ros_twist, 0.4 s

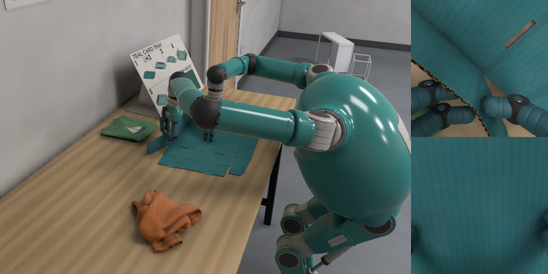R 478 -56 816, 0 0 -100, 0 100 0, 126, tips 0 -75 146, 12 74 146, -12 74 147. L 613 109 840, 21 0 -98, -64 76 -13, 10, tips 0 11 125, 12 -21 129, -12 -11 126. Base. Camera 134 1285 1548, 24 -84 -48, -96 -29 3

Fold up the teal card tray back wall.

right_twist: {linear: {x: 0.000, y: 0.000, z: 0.000}, angular: {x: 0.00, y: 0.00, z: 0.00}}
right_gripper: {position: 0.117}
right_thumb: {thumb_x: 0.000, thumb_y: 0.000, thumb_z: 0.000}
right_index: {index_x: 0.000, index_y: 0.000, index_z: 0.000}
right_middle: {middle_x: 0.000, middle_y: 0.000, middle_z: 0.000}
left_twist: {linear: {x: -0.021, y: 0.000, z: -0.002}, angular: {x: 0.01, y: -0.23, z: 0.01}}
left_gripper: {position: 0.011}
left_thumb: {thumb_x: 0.000, thumb_y: 0.008, thumb_z: 0.005}
left_index: {index_x: 0.000, index_y: -0.008, index_z: 0.003}
left_middle: {middle_x: 0.000, middle_y: -0.005, middle_z: 0.005}
cmd_vel: {linear: {x: 0.000, y: 0.000}, angular: {z: 0.000}}
